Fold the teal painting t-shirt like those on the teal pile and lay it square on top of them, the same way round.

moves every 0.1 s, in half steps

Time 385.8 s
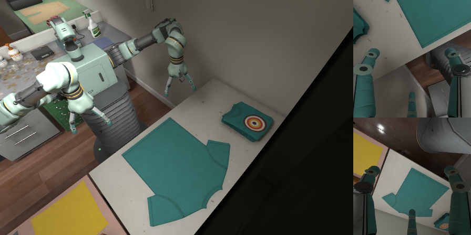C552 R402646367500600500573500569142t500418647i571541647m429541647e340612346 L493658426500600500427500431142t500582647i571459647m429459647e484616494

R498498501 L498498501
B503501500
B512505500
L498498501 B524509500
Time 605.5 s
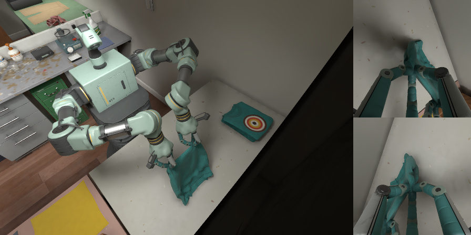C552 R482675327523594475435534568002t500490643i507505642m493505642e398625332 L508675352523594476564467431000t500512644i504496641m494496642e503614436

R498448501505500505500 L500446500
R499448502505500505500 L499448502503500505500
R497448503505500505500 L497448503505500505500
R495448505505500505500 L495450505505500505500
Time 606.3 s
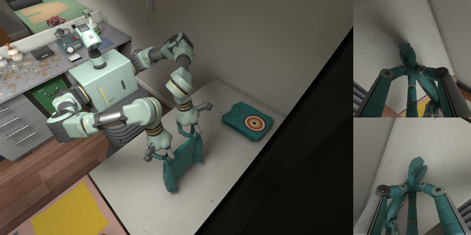C552 R481659328518597482433526570002t500490643i507505642m493505642e401615338 L507659353517597482566475429000t500512644i504496641m494496642e497606435

R490458511503500505500 L490458511505500503500
R488460511505500505500 L491460513503500503500
R488462511 L491462513503500505500
R488466511503500503500 L491466513
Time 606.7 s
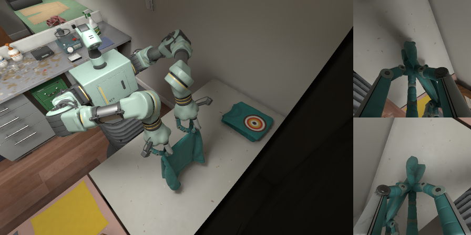C552 R479653330515598484433522571002t500490643i507505642m493505642e401611341 L505652354515598484567478429000t500512644i504496641m494496642e494603435

R488468511503500503500 L488468511505500503500
R488470511 L488472511505500503500
R490472511503500503500 L490474511
R490476511 L492478510503498503500
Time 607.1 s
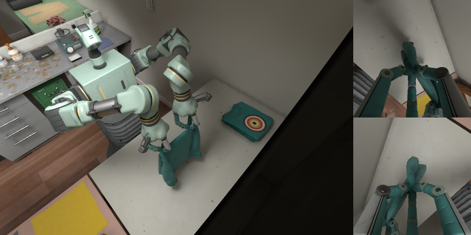C552 R478648331514598486432520571002t500490643i507505642m493505642e401608343 L504648356513598486567481428000t500512644i504496641m494496642e492601434

R492480510503500503500 L492480510
R492484508 L492482510
R493486506 L494486508
R493490506 L493488506
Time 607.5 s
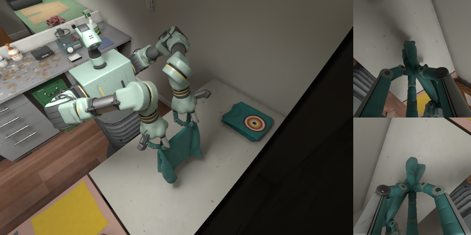C552 R477646333512598487432518571002t500490643i507505642m493505642e402606345 L503645357513598487568482429000t500512644i504496641m494496642e490600435

R495492505 L495492505502500501500
hold
hold
hold
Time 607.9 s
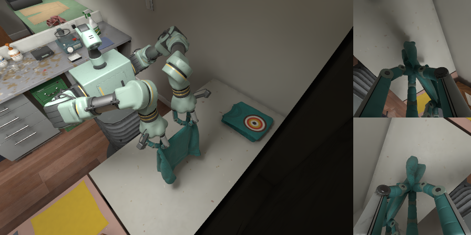C552 R477645333512598487432518571002t500490643i507505642m493505643e401606345 L503645357512599488568483428000t500512644i504496641m494496642e490599434

hold
L499498502
hold
hold
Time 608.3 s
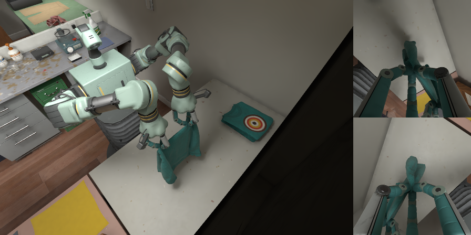C552 R477645333512598487432518571002t500490643i507505642m493505643e401606345 L503645357512599488568483428000t500512644i504496641m494496642e490599434

R496498501
hold
hold
hold
hold
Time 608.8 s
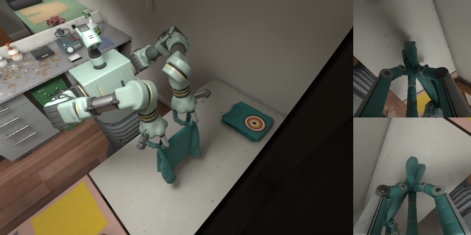C552 R477645333512598487432518571002t500490643i507505642m493505643e401606345 L503645357512599488568483428000t500512644i504496641m494496642e490599434

hold
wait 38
R499498504502502499500 L499498504
R500498506 L502498506
R501498512504502499500 L503498512502502499500
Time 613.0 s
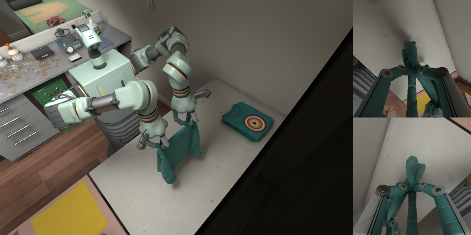C552 R477645333512598488433517572002t500490643i507505642m493505643e402606345 L503645357512599488568483428000t500512644i504496641m494496642e490599434

R502496516504502499500 L506496515504504499500
R504496524506502498500 L508496521506504498500
R505496528506504498500 L510496524506504498500m528516475
R509498533508504498500 L513498527508504498500
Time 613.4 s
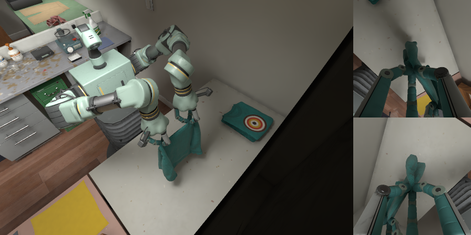C552 R478645337513599491434516573002t500490643i507505642m493505643e402606346 L504645360512599490566485426000t500512644i504496641m494496642e490599435

R510498537510506497500 L514498531510506497500
R513498540512506497500 L517496535512506497500
R513496542514506496500 L518496539512506497500
R515496548514506496500 L521496540512506497500
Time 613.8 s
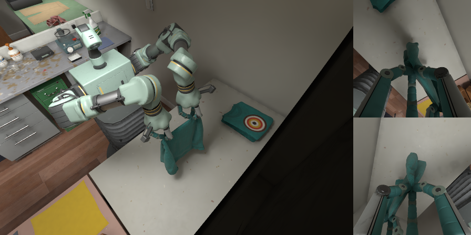C552 R481645343514599497437512577002t500490643i507505642m493505643e404607346 L508645366513599496563489423000t500512644i504496641m494496643e491598438

R513496550514508496500 L519498542512506497500
R516498554515508496500 L522496544514508498500
R516498552515508496500 L522496546514508498500
R516498554515508496500 L524496545514508498500
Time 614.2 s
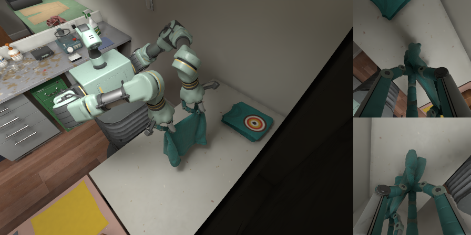C552 R484645352517599505441506580002t500490643i507505642m493505643e406608347 L512644374514599503560494420000t500512644i504496641m494496643e492596441

R514496552515508496500 L522498546514508496500
R514496554515508494500 L522498546515508496500
R514496552515506494500 L522496544514508496500
R515498550513506495500m527484475 L521496542514508496500
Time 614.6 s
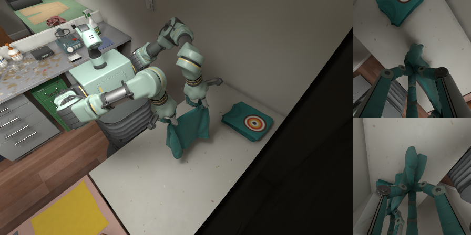C552 R487645361520597513444501583002t500490643i507505642m493505643e408610348 L516644381517598510556500417000t500512644i504496641m494496643e492595444

R514498546514506496500 L519496541512506497500
R513498542514506496500 L518498539512506497500
R510496539514506496500 L517496535512506497500e509506504
R507496535512506497500 L514496529510506497500
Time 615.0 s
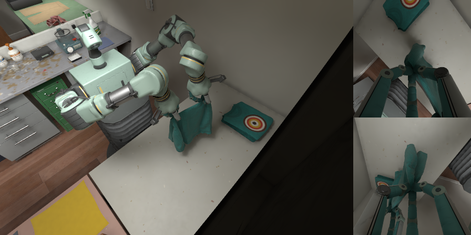C552 R490645369522596519447495585002t500490643i507505642m493505643e411612348 L520644388519597516552504415000t500512644i504496641m494496643e493594447

R506496531510506497500 L511496526510504499500
R505498528 L508498523508504498500
R504498522506502498500 L507498519506502498500
R502498516 L504498514504502499500
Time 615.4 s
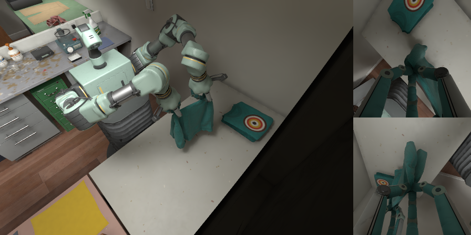C552 R491644373523595523449492586002t500490643i507505642m493505643e412613349 L522644391520596520551508414000t500512644i504496641m494496643e494594448

R501498510504502499500 L503498510
hold
hold
hold
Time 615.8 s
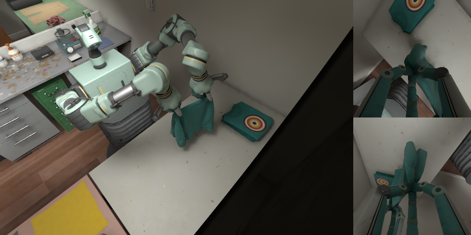C552 R492645374524594524450491586002t500490643i507505642m493505643e413614349 L522644392519596521551508414000t500512644i504496641m494496643e494594448

hold
hold
R494496500 L496496501
hold
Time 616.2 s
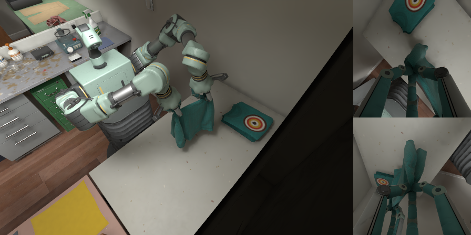C552 R491645374524594523450491586002t500490643i507505642m493505643e413614349 L522644392519596521550508414000t500512644i504496641m494496643e494594448

L494496502
hold
L496498501
R496498501
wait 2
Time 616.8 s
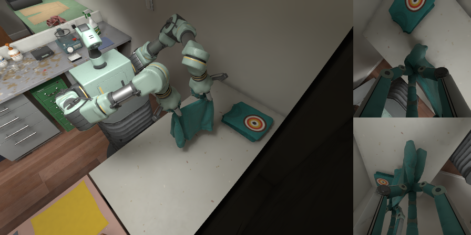C552 R491644374524594523450491586002t500490643i507505642m493505643e412613348 L522644392519596521550508414000t500512644i504496641m494496643e494594448

B500505503
B501516510
B502531519
B502544527
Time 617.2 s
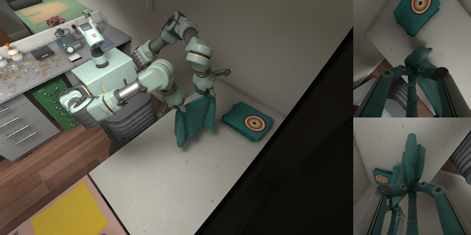C552 R498644381524594525447491584002t500490643i507505642m493505643e419614352 L528644400519596522553509416000t500512644i504496641m494496643e498594454

B502555533
B502562537
B502565538
B501563538
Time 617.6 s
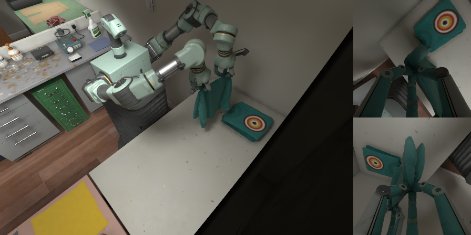C552 R525645411520594526439491578002t500490643i507505642m493505643e446613372 L553644433516596523562508422000t500512644i504496641m494496643e515594481

B501558535
B501550531
B502539524
B501525516
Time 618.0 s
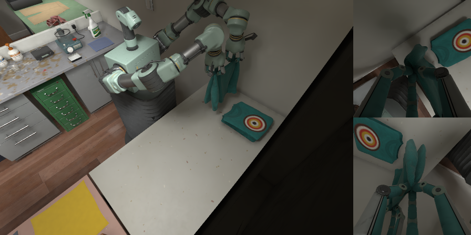C552 R542644436518594528433491573002t500490643i507505642m493505643e468613391 L568644459514596524568508427000t500512644i504496642m494496643e527593506

B501511507
hold
hold
hold
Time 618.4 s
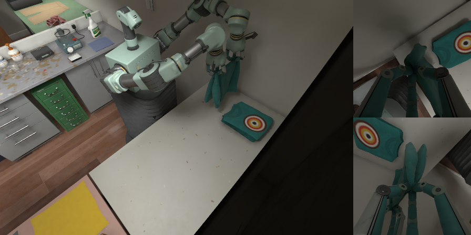C552 R542644435518594529432491573002t500490643i507505642m493505643e470614393 L568644459515596525568509427000t500512644i504496641m494496643e528593509

hold
hold
hold
hold
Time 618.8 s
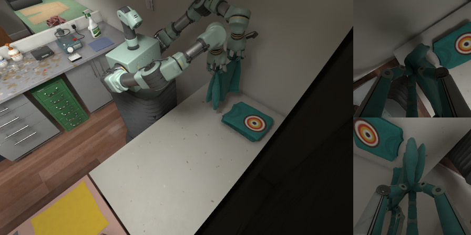C552 R543645437518594528432491573002t500490643i507505642m493505643e471613394 L569644461514596524568508427000t500512644i504496642m494496643e529594509

hold
hold
R496498501
hold
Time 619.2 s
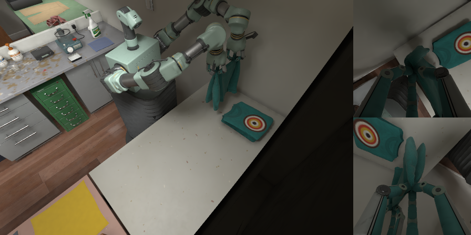C552 R542644436518594528432491573002t500490643i507505642m493505643e471613394 L569644460514596525568508427000t500512644i504496641m494496643e529594509

hold
hold
hold
hold
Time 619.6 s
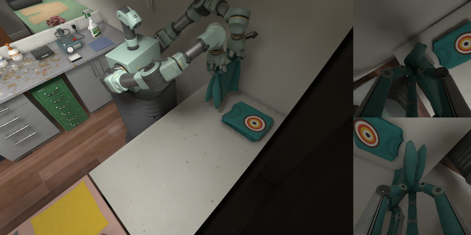C552 R543645436518594528432491573002t500490643i507505642m493505643e471614394 L569644460514596525568508427000t500512644i504496642m494496643e529594509

hold
hold
hold
hold
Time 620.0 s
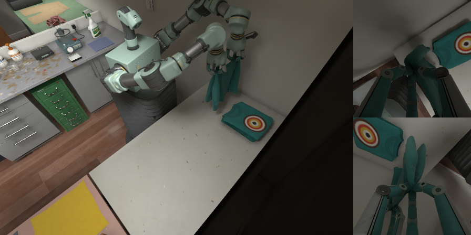C552 R542645437518594528432491573002t500490643i507505642m493505643e471614394 L569644460514596525568508427000t500512644i504496642m494496643e529594509

hold
hold
hold
hold
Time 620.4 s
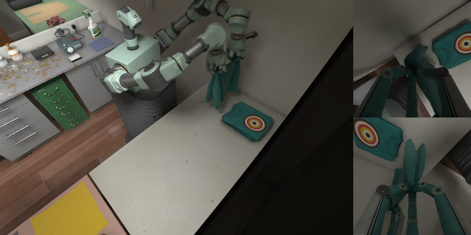C552 R542645436518594528432491573002t500490643i507505642m493505643e471614394 L569644460514596525568508427000t500512644i504496642m494496643e529594509

hold
hold
hold
hold
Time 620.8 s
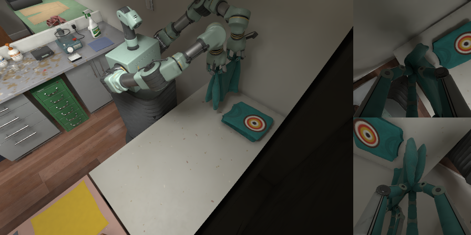C552 R542645436518594528432491573002t500490643i507505642m493505643e471614394 L569644460514596525568508427000t500512644i504496642m494496643e529594509

hold
hold
hold
hold
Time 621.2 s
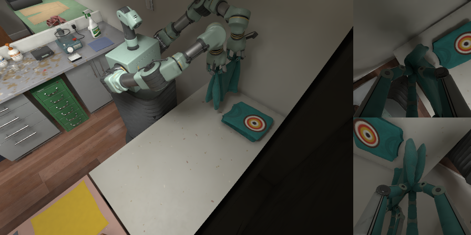C552 R542645436518594528432491573002t500490643i507505642m493505643e471614394 L569644460514596525568508427000t500512644i504496642m494496643e529594509

hold
hold
hold
hold
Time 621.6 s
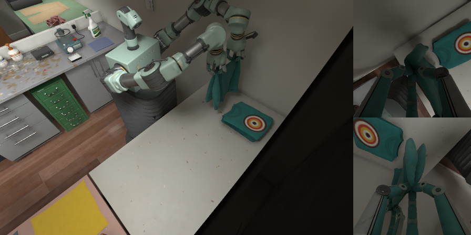C552 R542645436518594528432491573002t500490643i507505642m493505643e471614394 L569644460514596525568508427000t500512644i504496641m494496643e529594509

hold
hold
hold
hold
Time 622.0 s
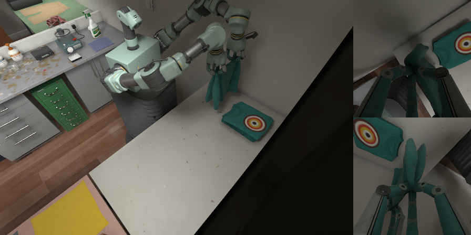C552 R542645436518594528432491573002t500490643i507505642m493505643e471614394 L569644460514596525568508427000t500512644i504496641m495496643e529594509

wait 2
R498498499 L498500501
R499498496 L499502498
R500500494499500502500 L501506496501500502500
R502502493499500504500 L502508493
R506504490500498506500 L506512490501500504500
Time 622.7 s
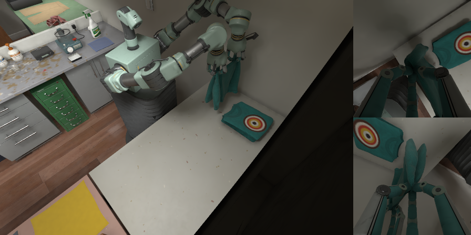C552 R543645436517595528432491573002t500490643i507505642m493505643e472613395 L569645460514596525568509427000t500512644i504496641m495496643e529594508

R507504488500498506500 L507516488501498504500
R509506487498498507500 L509520485501498504500
R510508485496500507500 L508522483501500504500
R510508483496500509500 L508522483501500504500
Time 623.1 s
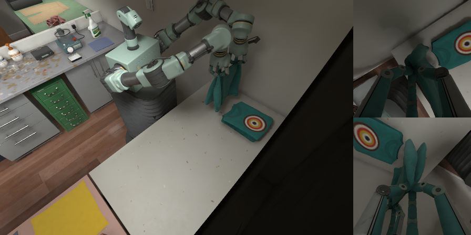C552 R545646433513595527432488572002t500490643i507505642m493505643e474613398 L571649457511596525568511428000t500512644i504496641m495496643e531597505

R510508483498500509500 L510522483502500506500
R510506485498498509500 L510520483e516536465
R509506487498498507500 L508518483499500504500
R507504488498498507500 L505516486499500504500
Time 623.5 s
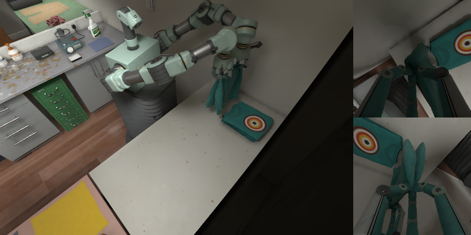C552 R548648431507596526432486572002t500490643i507505642m493505643e477614404 L573653454508596526568514428000t500512644i504496641m495496643e533602500

R504504491 L504514491
R502502493499500502500 L502510493501500502500
R498502494 L501506496
R497500497
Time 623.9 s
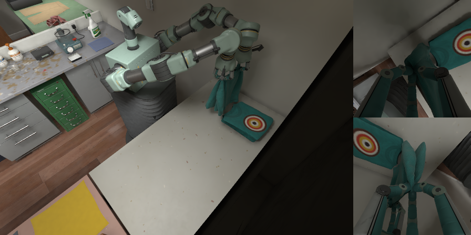C552 R549649429505597525432485572002t500490643i507505642m493505643e479614408 L574655453506596526568515428000t500512644i504496641m495496643e533604498

hold
hold
R494498502501500502500
hold
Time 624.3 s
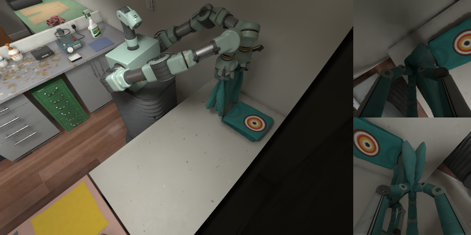C552 R549649429505597525432485572002t500490643i507505642m493505643e479614408 L574655452506596526568515428000t500512644i504496641m495496643e533604498

hold
R494498500
hold
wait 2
R492500500
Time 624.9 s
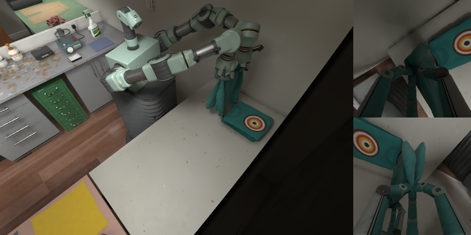C552 R549649429504597525432484572002t500490643i507505642m493505643e479614409 L574655452506596526568515428000t500512644i504496641m495496643e533604498

hold
hold
hold
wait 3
R498502499499500498500 L498502499
